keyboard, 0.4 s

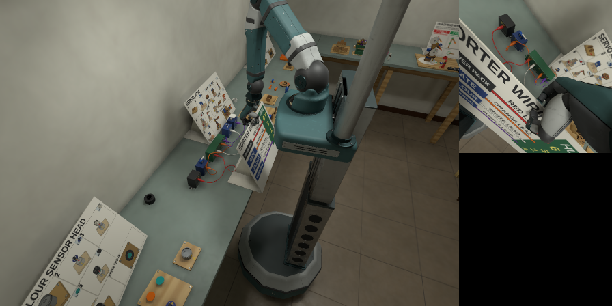R 123 811 1037, 50 86 -8, -81 50 32, 0, tips 17 34 107, 20 48 106, 7 47 67. Base. Camera 1043, 0 70 72, 100 0 0

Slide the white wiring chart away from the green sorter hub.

> a23 r9 w18 middle 0 -1 -1
